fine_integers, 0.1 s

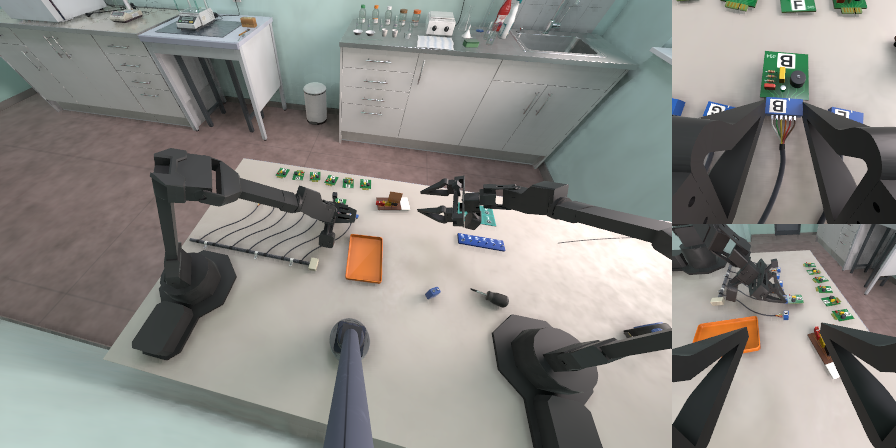R 377 -141 167, 11 89 -44, 99 -10 5, 66. L 404 119 23, 65 -1 -76, -1 -100 1, 31. Camera -89 15 658, 56 12 -82, 21 -98 0
37722,-14094,16692,-16132,-15057,-10623,6600,40433,11879,2333,29399,-69,10835,3150

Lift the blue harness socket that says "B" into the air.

37716,-14120,16701,-16138,-15043,-10624,6600,39824,12020,4547,29234,-1330,11238,2150
